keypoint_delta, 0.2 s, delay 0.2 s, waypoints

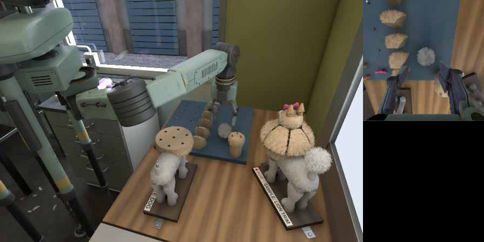R 125 503 720, 0 100 -1, 95 0 -31, 69. Base. Camera 631, -4 57 82, 100 7 0

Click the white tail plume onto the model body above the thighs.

R511517511495500504504500501 B500500500
